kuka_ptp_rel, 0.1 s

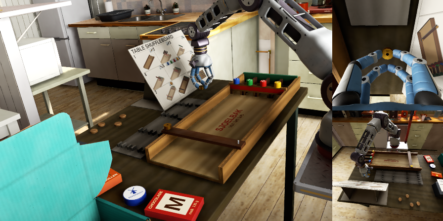R joints 24 48 71 0 62 -25, 927 -286 48, -1 0 -100, 100 1 -1, 19, tips 18 -18 146, 18 18 146, -18 6 142, -18 -6 142. Torso joints 362. Base. Camera 227 961 543, 55 -74 -39, -82 -55 -12

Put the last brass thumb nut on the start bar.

PTP_REL {A1 -0.40, A2 -2.55, A3 0.99, A4 -0.02, A5 1.47, A6 -4.54}
GRIP(4.5)
